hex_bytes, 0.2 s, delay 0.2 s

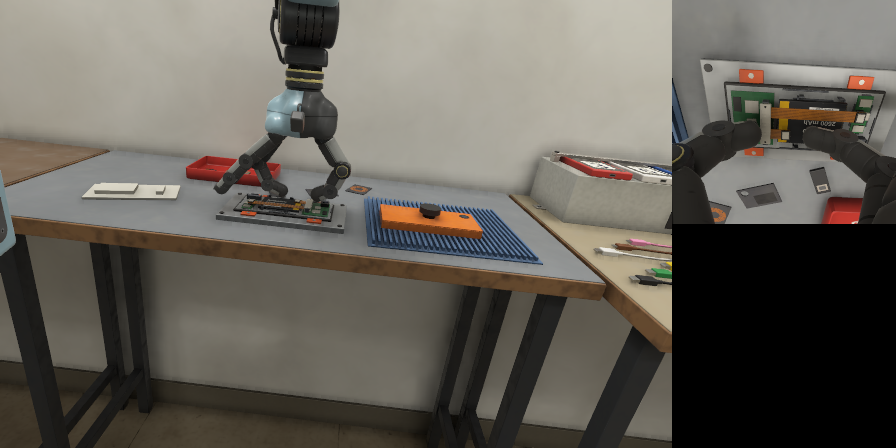R -45 217 657, 1 100 -1, -100 1 5, 38, tips 0 -34 161, 30 124 157, 0 28 160, -30 124 157. Camera 254, 4 37 93, 100 -10 0

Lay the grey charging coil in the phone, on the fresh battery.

5FF6F57EF80A7FB8E0B768008217F3800800800800800800800800800
